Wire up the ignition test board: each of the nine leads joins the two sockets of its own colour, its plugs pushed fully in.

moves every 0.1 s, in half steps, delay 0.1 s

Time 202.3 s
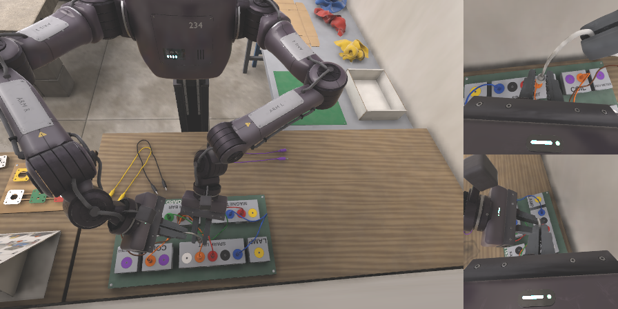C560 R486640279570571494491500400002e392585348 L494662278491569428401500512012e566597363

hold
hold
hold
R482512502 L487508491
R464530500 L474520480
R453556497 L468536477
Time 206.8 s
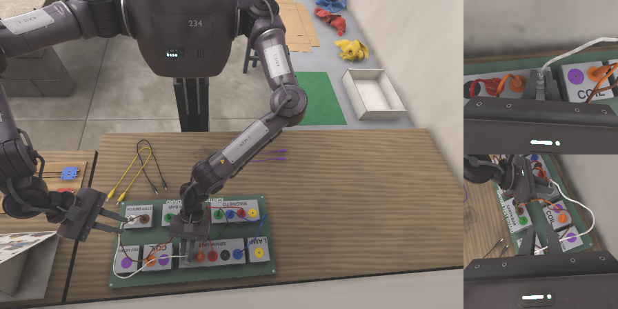C560 R442656288559580494474512404018e371588360 L483694271491569428401500512012e549614358

R403486560534548537500 L502504504
R406490564530552537500e477470532 L502502504
R406494568526554538500e481466532 L502500504502500500500
R405496572520554538500e483470532
R403500572516552539500e485472532
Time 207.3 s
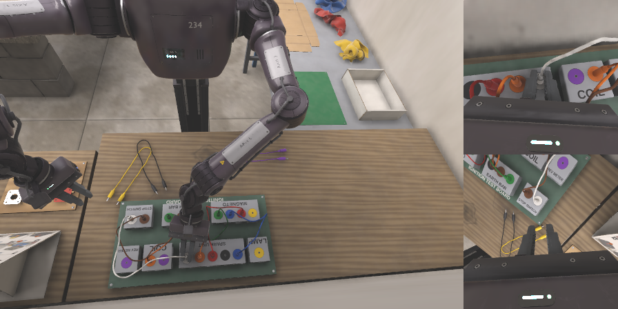C560 R415654304527596497428518433018e361581371 L483694271491570429401500512012e549613358

R402506570514548535500e479482536
R406508568509542529500e478492538
R421508558504530522500e480496538
R442506544503516512500e485494532
R470504525e493496515
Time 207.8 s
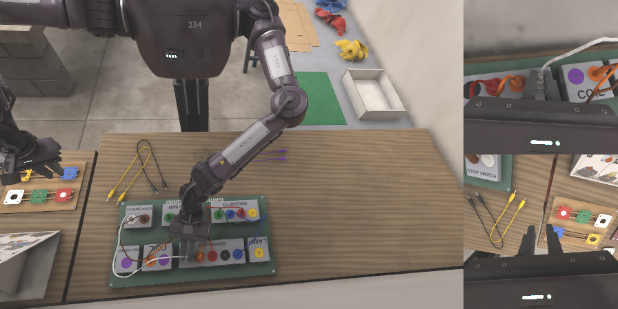C560 R391656321502600499406501465018e354577384 L483694271492570429401500512012e549613358

R493500509500502502500e502494500
hold
hold
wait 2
L502500504500500500510
L502500504500500500509
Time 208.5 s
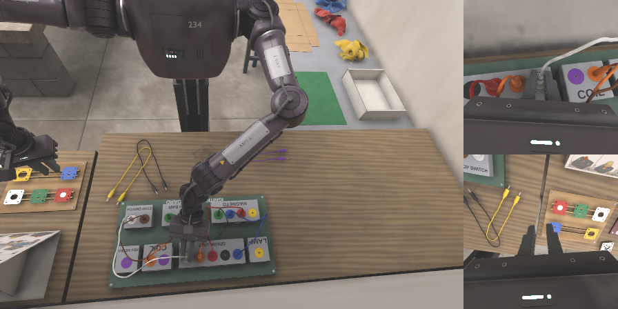C560 R388656323500600500406500467018e353577386 L483694271491570429401500512012e549613358

hold
hold
R509506513500502500500 L503486508
R525518530500508500500 L504468518
R543534550500520500500 L510458521
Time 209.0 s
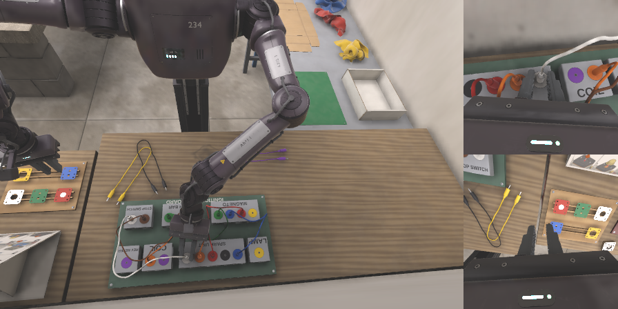C560 R389657324500600500405500468018e352577387 L483693272492570429401500512021e550613358

R557550567500532500500 L518456518e520474502
R566562574500540500500 L532454517500504500500
R566566574500544500500 L548450521502508500500
R563570572500546500500 L563450526502510500500
R561574568500546500500e513520467 L569452529500510500500
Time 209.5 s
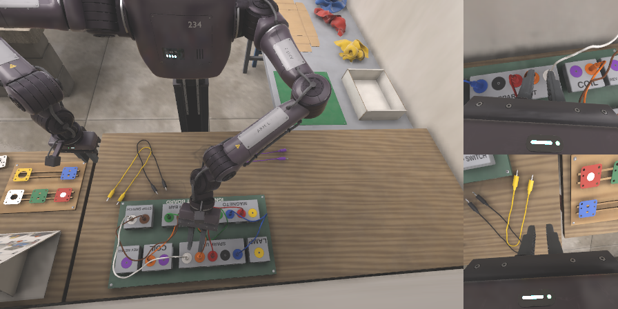C560 R405673342500600500400500501018e351583387 L492680277489571430401500516021e561605361

R557580565500542500500e512536461 L569456531500512500500
R552584561500532500500e518546454 L569458531500512500500
R546588554500522500500e523552451 L571460531500512500500
R536586541e524554457 L572462533500512500500
R525576528e519552470 L574462533500512500500
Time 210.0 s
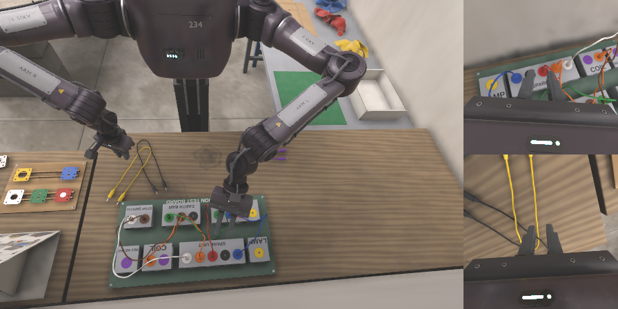C560 R419697358499600500405499531018e355593376 L511669286481571432404500527021e581597374

R514560517e512542483 L574462533500510500500
R505542510e509526489 L565468530500508500500
R501526506e505514493 L551476525
R500512502e505504493 L532484515500502500500
R500504500
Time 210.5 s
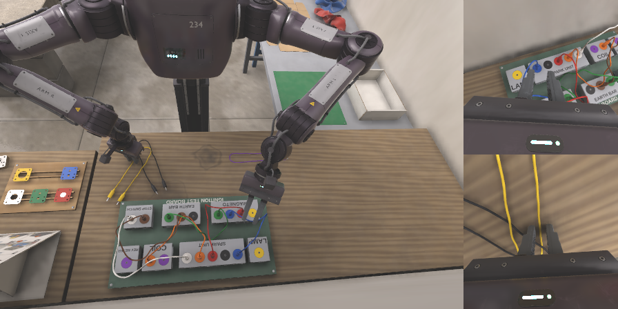C560 R422710361499600500405499531018e359603372 L528660293476570433406500534021e595593392

R498502500 L502500502
hold
hold
hold
L498498502
L496498500
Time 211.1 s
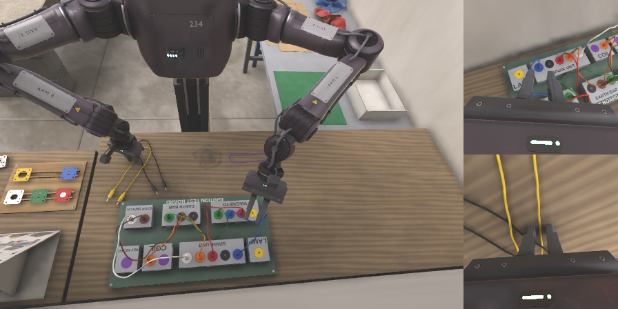C560 R422710361500600500405500531018e359603371 L529660293476570433406500534021e596593394

hold
hold
hold
R498502500500500500482
hold
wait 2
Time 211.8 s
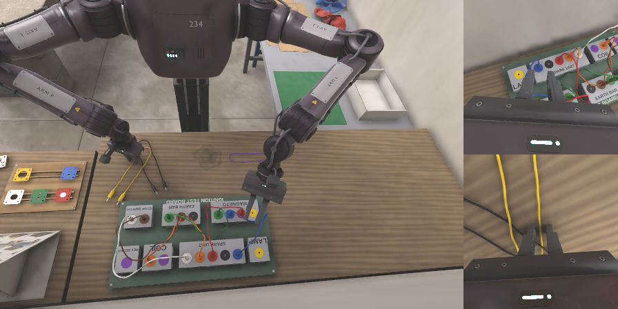C560 R422710361500600500405500531018e359603372 L529660293476570433406500534021e596593393

hold
hold
R498488498
R495466490
R494436480498498498500
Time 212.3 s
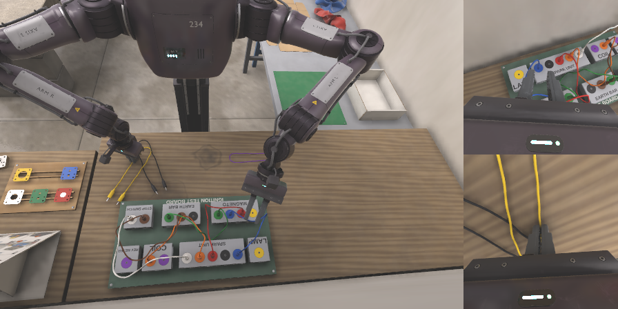C560 R422709361500600500405500531002e358602372 L529660293476571433406500534021e596593393

R493408475497492494500
R493392469495486492500 L500498504
R493390467493480489500
R493390467490472485500
R493390467488466481500
